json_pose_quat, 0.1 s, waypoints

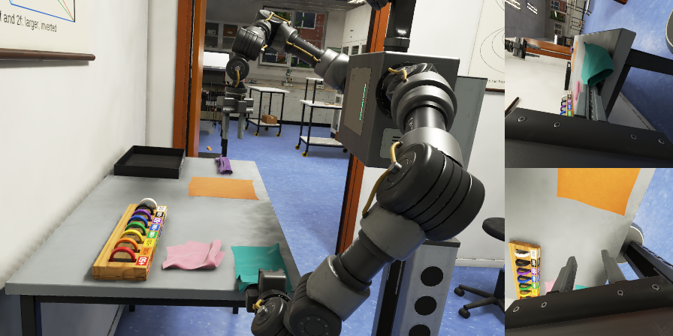R 468 -168 242, 0 1 -100, -84 -54 0, 44. L 355 352 24, 10 -98 -20, -2 19 -98, 3. Base. Camera 406 1113 464, -1 -97 -25, -100 -1 9
{"right": {"position": [0.468, -0.168, 0.242], "rotation": [0.003, -0.878, 0.478, 0.002], "gripper": 0.044}, "left": {"position": [0.355, 0.352, 0.024], "rotation": [0.032, -0.043, 0.772, -0.633], "gripper": 0.003}, "base": [0.000, 0.000, 0.000]}

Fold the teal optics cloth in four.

{"right": {"rotation": [0.003, -0.876, 0.482, 0.002]}, "left": {"position": [0.356, 0.344, 0.049], "rotation": [0.028, -0.044, 0.844, -0.534], "gripper": 0.000}}
